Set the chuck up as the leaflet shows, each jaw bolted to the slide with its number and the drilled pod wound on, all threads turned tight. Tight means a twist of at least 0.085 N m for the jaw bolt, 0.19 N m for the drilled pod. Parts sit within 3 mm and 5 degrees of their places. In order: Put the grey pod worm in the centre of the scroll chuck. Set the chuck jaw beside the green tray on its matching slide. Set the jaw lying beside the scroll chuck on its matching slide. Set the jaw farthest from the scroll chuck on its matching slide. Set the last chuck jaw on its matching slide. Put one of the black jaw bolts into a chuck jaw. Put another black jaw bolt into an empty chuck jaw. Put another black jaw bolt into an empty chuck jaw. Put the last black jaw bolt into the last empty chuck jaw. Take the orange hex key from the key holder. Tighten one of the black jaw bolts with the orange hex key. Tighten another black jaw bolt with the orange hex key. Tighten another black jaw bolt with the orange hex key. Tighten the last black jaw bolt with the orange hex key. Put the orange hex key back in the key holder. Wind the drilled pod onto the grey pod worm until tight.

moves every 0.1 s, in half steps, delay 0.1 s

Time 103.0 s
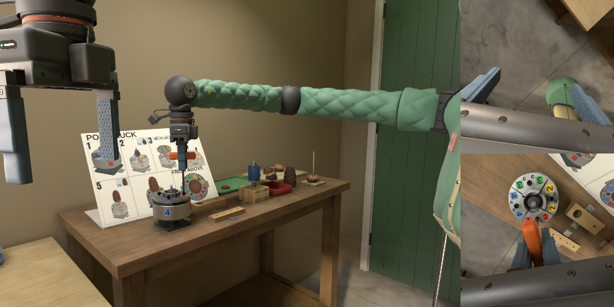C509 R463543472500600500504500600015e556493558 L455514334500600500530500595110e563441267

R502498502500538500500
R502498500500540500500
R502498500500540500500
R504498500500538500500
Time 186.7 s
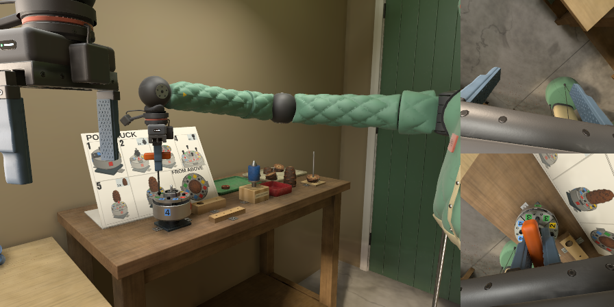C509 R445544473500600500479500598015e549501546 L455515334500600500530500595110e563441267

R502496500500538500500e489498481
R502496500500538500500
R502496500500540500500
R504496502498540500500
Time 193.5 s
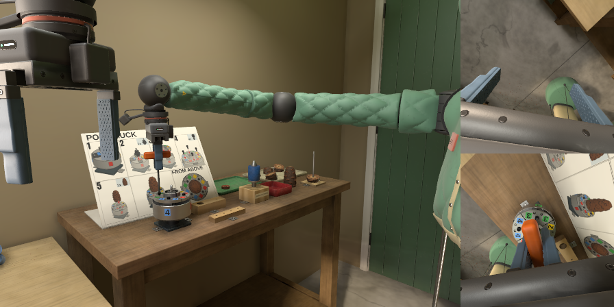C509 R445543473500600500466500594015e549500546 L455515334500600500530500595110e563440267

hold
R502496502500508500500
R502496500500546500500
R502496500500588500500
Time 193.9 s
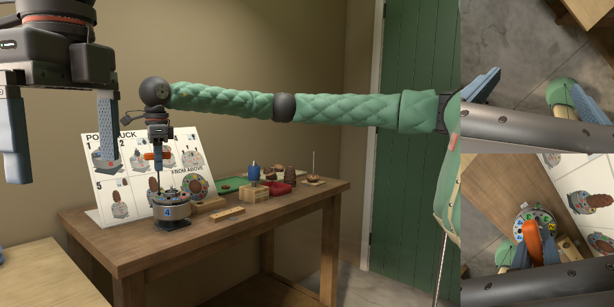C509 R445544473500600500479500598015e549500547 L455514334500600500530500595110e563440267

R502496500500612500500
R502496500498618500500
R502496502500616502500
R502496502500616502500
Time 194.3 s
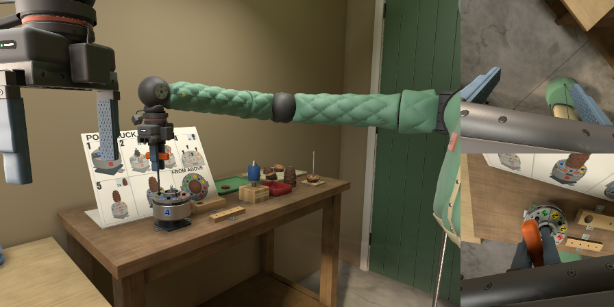C509 R445544473500600500547500588015e548500546 L455515334500600500530500595110e563440267

R502496502500618502500
R502496502500616502500
R502496502500618500500
R500496502500618500500
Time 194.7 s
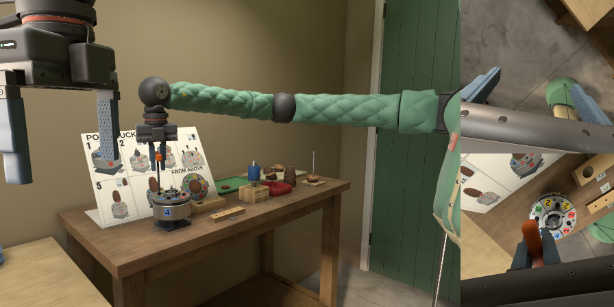C509 R445544472500600500597500524015e548501546 L455515334500600500530500595110e563440267

R500496502500618500500
R502496502500618502500
R502496502500616502500
R502496502500618502500
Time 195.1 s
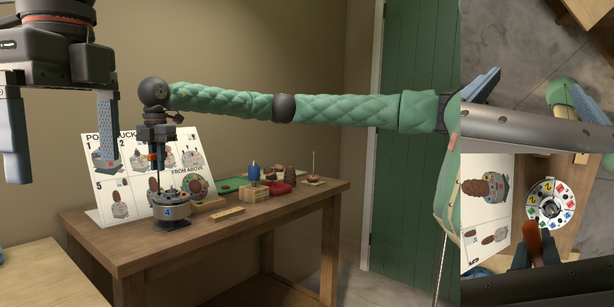C509 R445544473500600500583500444015e548501546 L455515334500600500530500595110e563440267

R502496502500616500500
R502496504500618500500
R502496504500618500500
R504496504500616502500
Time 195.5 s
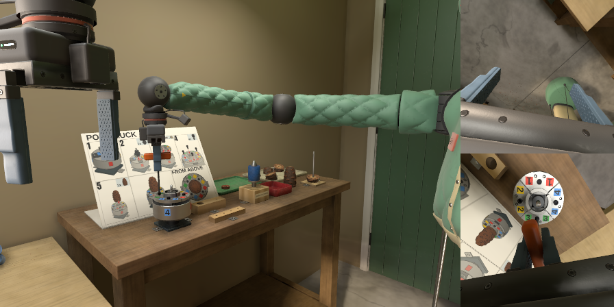C509 R444544473500600500514500401015e548501546 L455515334500600500530500595110e563440267

R504496502500618502500
R504496502500618500500e491500484
R504496502500618500500
R504496502500620500500
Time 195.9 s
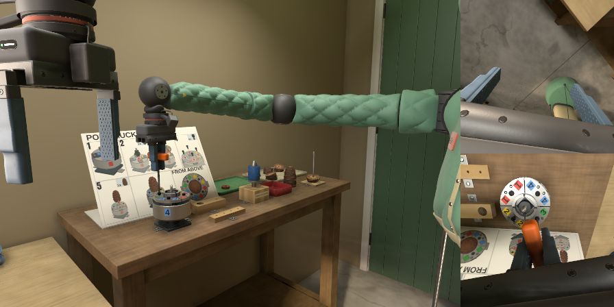C509 R445544473500600500437499423015e549502547 L455514334500600500530500595110e563440267

R504498502500618500500
R504498502500614498500
R504498500500614500500
R504494502500582500500
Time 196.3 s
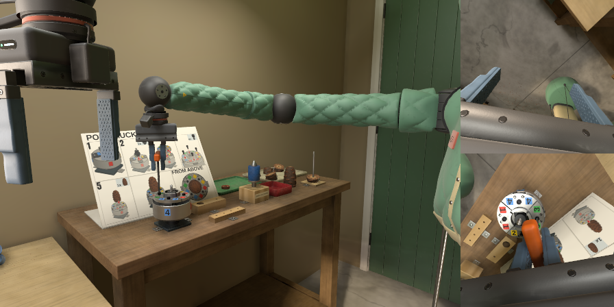C509 R445544473500600500400500494015e549501547 L455515334500600500530500595110e563439267

R502486502500532500500
R502484502500472500500
R504488500500422500500
R504494500500394500500
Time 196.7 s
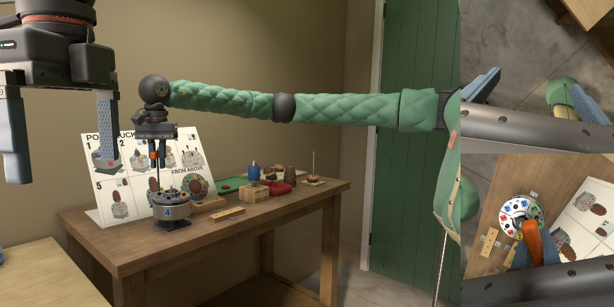C509 R445542473500600500400500504015e548501546 L455515334500600500530500595110e562439267

R502496502500386500500
R500496502500386500500
R502496502500386500500
R502496500500384500500
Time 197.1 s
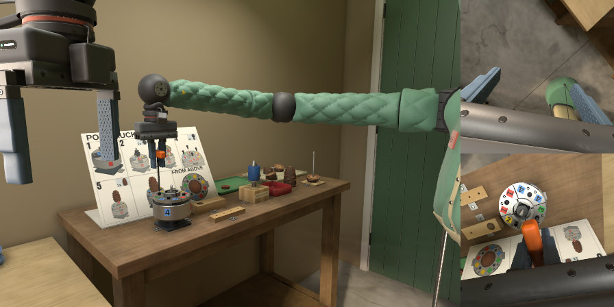C509 R444542473500600500428500431015e548500546 L455515334500600500530500595110e563439267

R502496502500386502500
R502496502500386502500
R504496502500386500500
R504498500500384500500
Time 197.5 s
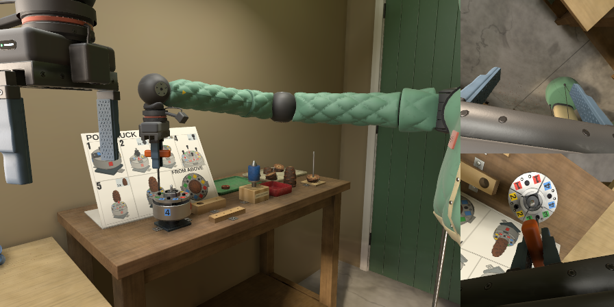C509 R445542473500600500510500401015e548500546 L455514334500600500530500595110e563439267

R502496500500384500500
R502496500500384500500
R504496500500384500500
R504498500500386500500
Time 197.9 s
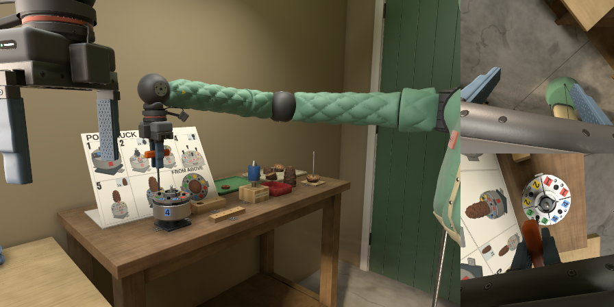C509 R444542473500600500573500432015e548499546 L455515334500600500530500595110e563439267

R504496502500386500500
R504496500500384500500
R504496502498386500500
R504496502500386500500
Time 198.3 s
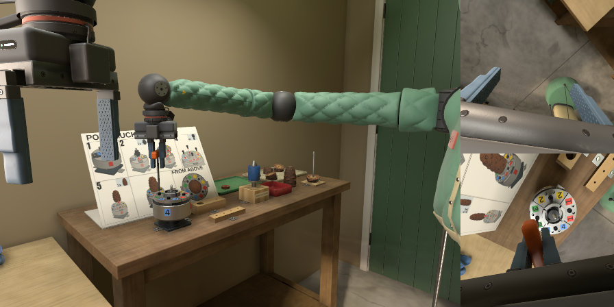C509 R445542472500600500600500506015e548499546 L455514334500600500530500595110e563439267

R504496502500384500500
R504496500500384500500
R504498502500384500500
R504498502500386500500
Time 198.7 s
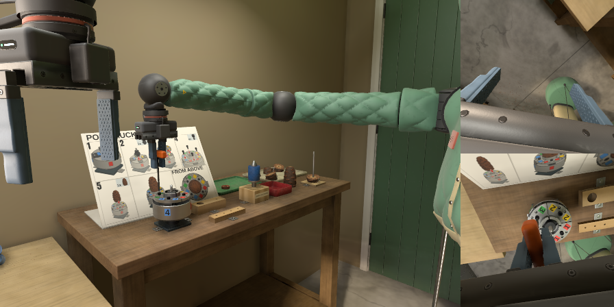C509 R445542472500600500564500577015e548499546 L455514334500600500530500595110e563439267

R504496502500386500500
R502496502500384500500
R502496502500386500500
R504500502500410500500
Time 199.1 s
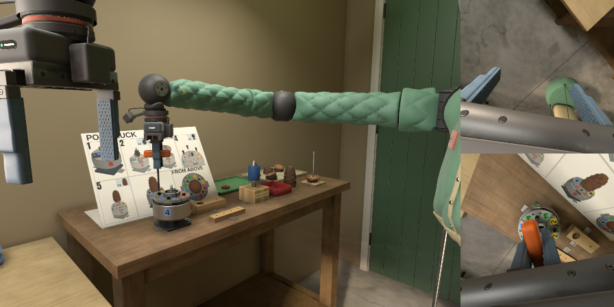C509 R445542473500600500487500599015e549499546 L455514334500600500530500595110e563439267

R504506502500464500500
R504510502500508500500
R502506502500516500500
hold
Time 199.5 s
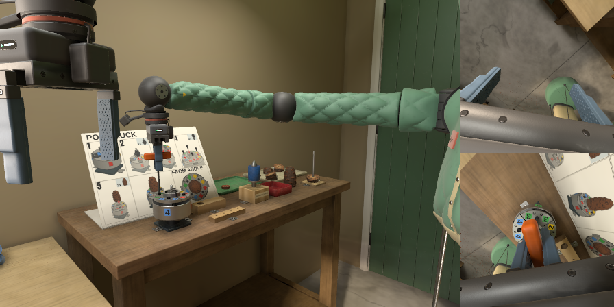C509 R445544473500600500466500594015e549500547 L455515334500600500530500595110e563439267

hold
R504496500500546502500
R504494500500592502500
R502494500500616500500
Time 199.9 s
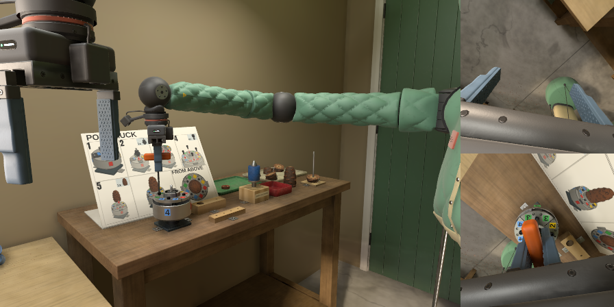C509 R445544473500600500487500599015e549500547 L455515334500600500530500595110e563439267

R502494500500618500500
R502496500500618502500
R502496502500616502500
R502496502498616502500
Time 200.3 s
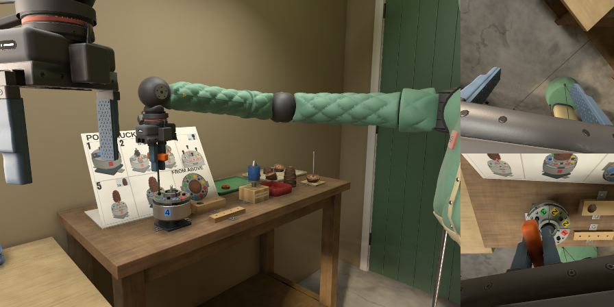C509 R445544472500600500565500576015e548500546 L455515334500600500530500595110e563439267

R502496502500618500500
R502496502500618500500
R502496502500618500500
R502496502500618500500
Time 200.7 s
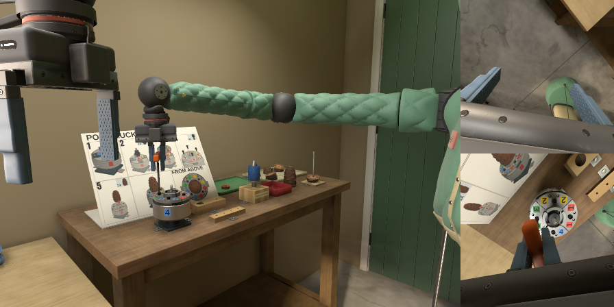C509 R445544472500600500600500504015e548500546 L455515334500600500530500595110e563439267

R502496502500620500500
R502496502502616500500
R502496504500618500500
R502496504500618500500
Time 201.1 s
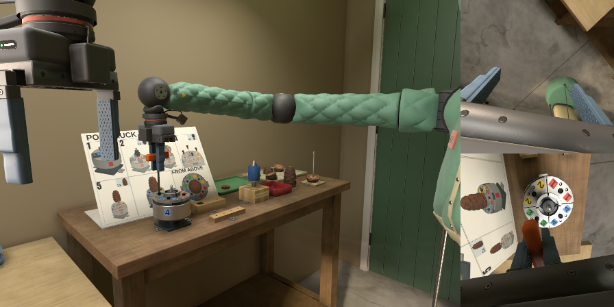C509 R444544472500600500562500421015e548501546 L455515334500600500530500595110e563439267

R504496504500618500500
R504496502502618500500
R504496502502618500500
R504496502500616500500
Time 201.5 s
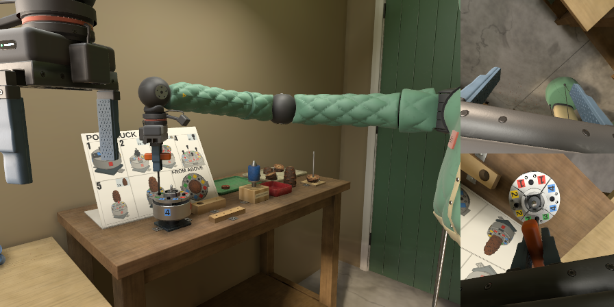C509 R444544473500600500492500400015e548501546 L455514334500600500530500595110e563439267

R504496502500616500500
R504496502500618500500
R504496502500620500500
R504496502500616500500
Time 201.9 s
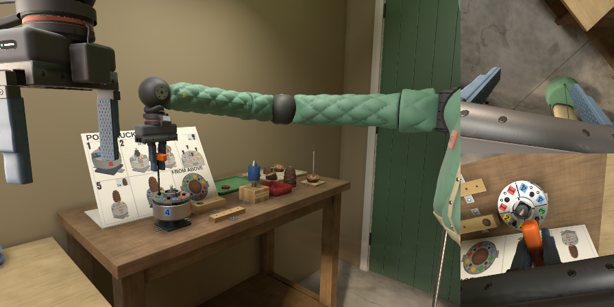C509 R445544473499600500421500438015e548502546 L455514334500600500530500595110e563439267

R504496502500616500500
R504496502500612500500
R504490502500580500500
R504484502500530500500
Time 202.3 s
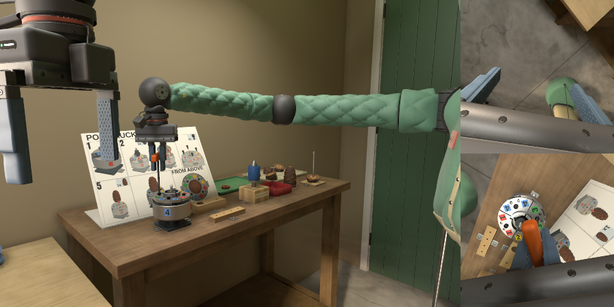C509 R445544473500600500401499513015e548502546 L455515334500600500530500595110e563439267

R504484502500472500500
R502490502500422500500
R502496502500394500500
R502496500500384500500
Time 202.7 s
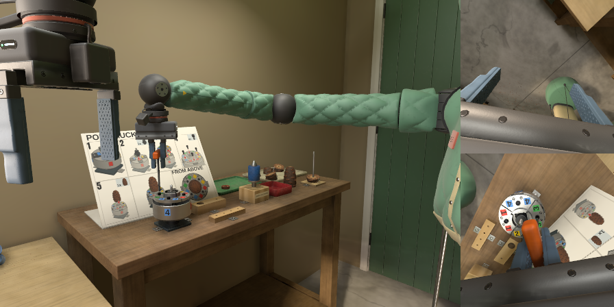C509 R445542473500600500403500474015e548501546 L455514334500600500530500595110e563439267

R502496500500386500500
R502496500500386500500
R502496502500386500500
R502496502500386500500
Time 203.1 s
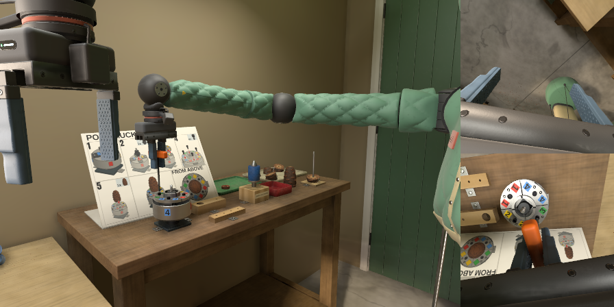C509 R445542473500600500443500418015e548501546 L455515334500600500530500595110e562439267

R502496502500384500500
R502496500500386500500
R502496500498384500500
R504496500498388500500
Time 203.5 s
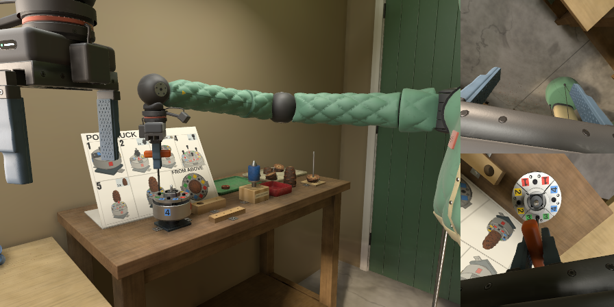C509 R444542473500600500521500402015e548500546 L455514334500600500530500595110e563439267

R504498502500386500500
R504496502500384502500
R504496500500386500500
R504496500500384500500
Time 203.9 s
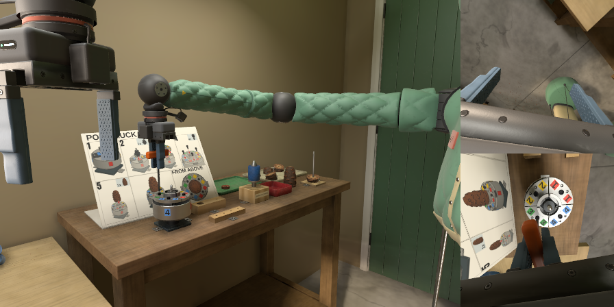C509 R445542473500600500585500448015e548500546 L455515334500600500530500595110e563439267

R504496500500386500500
R504496502500388500500
R504496502500386500500
R504498502500386500500
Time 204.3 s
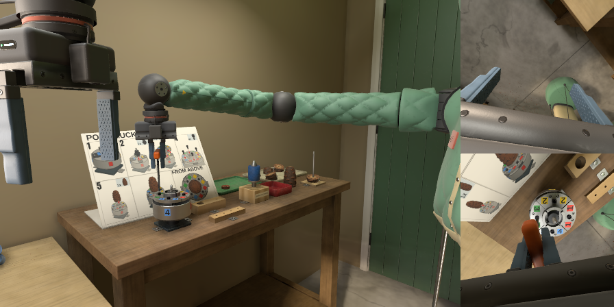C509 R445542472500600500596500527015e548500546 L455515334500600500530500595110e563439267

R504496502500386500500
R504496502500384500500
R504496502500384500500
R504498502500384500500
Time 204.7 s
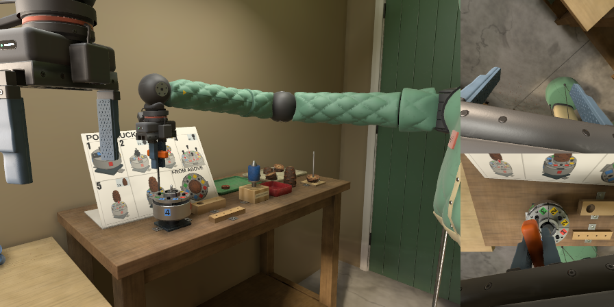C509 R445542473500600500547500588015e548499546 L455515334500600500530500595110e563439267

R502496502500386500500
R502496502500386500500
R502498502500408500500
R504506502500466500500
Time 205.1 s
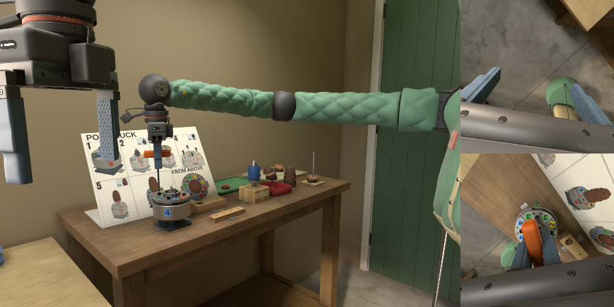C509 R445542473500600500469500595015e549499546 L455515334500600500530500595110e563439267

R504510502500508500500
hold
R502500500
hold
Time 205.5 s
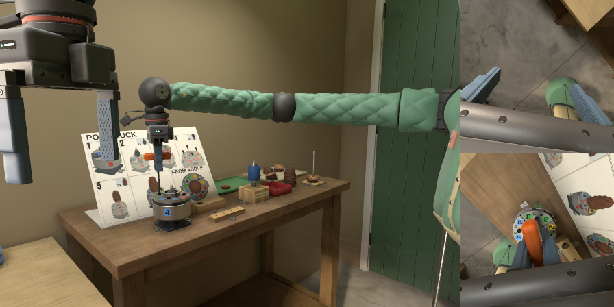C509 R445544473500600500467500594015e549500547 L455515334500600500530500595110e563439267

hold
R504496502498546502500
R504496502498594502500
R502496502498616500500
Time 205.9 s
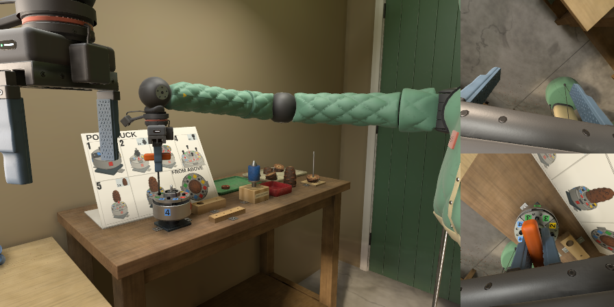C509 R445544473500600500487500599015e549500547 L455515334500600500530500595110e562439267

R502496500500618500500
R502496500500616500500
R502494500500616500500
R502494502500618500500
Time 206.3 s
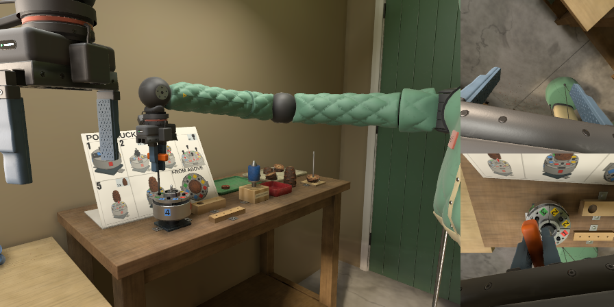C509 R445544472500600500572500569015e548501546 L455515334500600500530500595110e563439267

R502496502500618500500
R502496502500616502500
R502496502500618502500
R502496502500618500500
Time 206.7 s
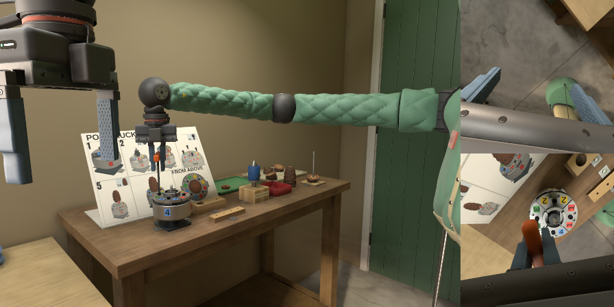C509 R445544472500600500600500503015e548501546 L455514334500600500530500595110e563439267

R502496504500616500500
R502496504502618500500
R502496504500618500500
R502496502500616500500
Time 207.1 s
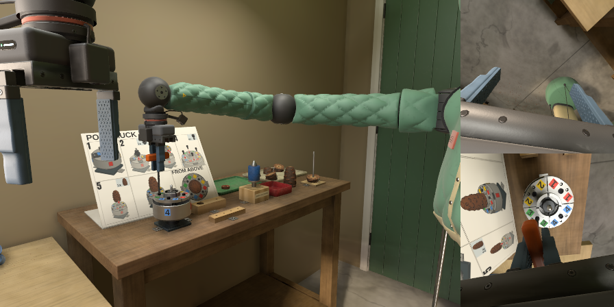C509 R444544473500600500562500421015e548501546 L455515334500600500530500595110e563439267

R504496502500618500500
R504496502502616500500
R504496502500618500500
R504496504500618500500
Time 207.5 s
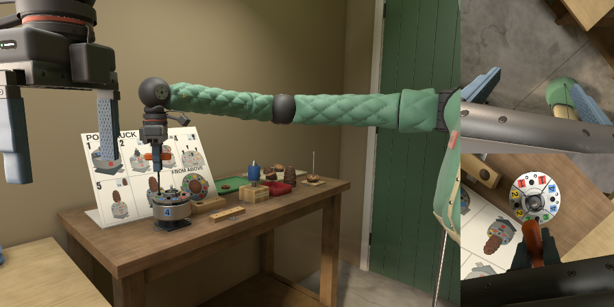C509 R445544473499600500493500400015e548502546 L455514334500600500530500595110e563439267

R504496504500616500500
R504496502500618500500
R504496502500618500500
R504496502500616500500
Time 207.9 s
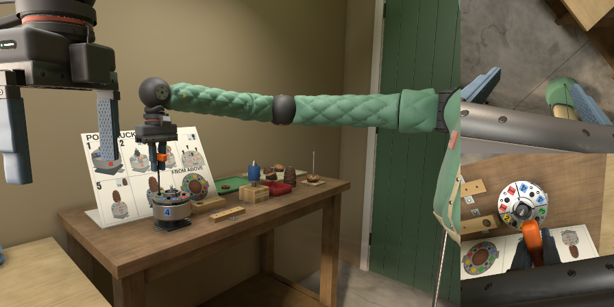C509 R445544473499600500416499446015e549503547 L455514334500600500530500595110e563439267

R504496502500616500500
R504496502500610500500
R504492502500578500500
R502486502500534500500
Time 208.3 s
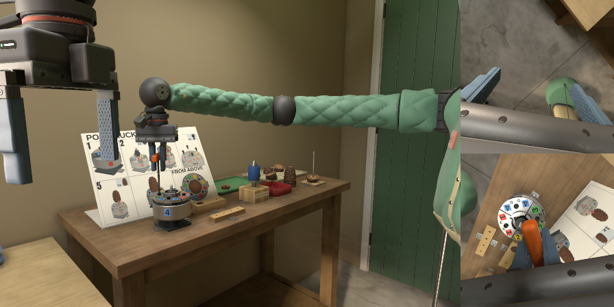C509 R445544473499600500401499516015e549503547 L455515334500600500530500595110e563439267

R502484502500474500500
R502488502500422500500
R502496502500392500500
R502496500500386500500
